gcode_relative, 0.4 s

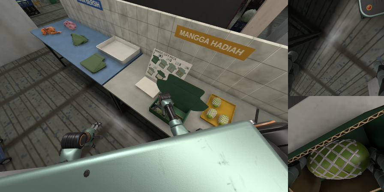R 429 -224 41, 0 1 -100, 97 26 0, 103, tips 0 -60 146, 12 61 147, -12 59 148. L 307 273 167, 29 0 -96, -91 30 -28, 126, tips 0 75 145, 12 -74 147, -12 -74 147. Base. Head -12 58. Camera 120 -14 853, 52 -11 -85, -21 -98 0

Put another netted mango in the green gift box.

T1 G91 G1 X-0.1 Y0.0 Z66.5 A0.0 B0.0 C0.0 S97.9
T1 M100 (thumb) 0.0 1.4 -0.2
T1 M100 (index) 0.0 -0.2 0.3
T1 M100 (middle) 0.0 1.0 0.1
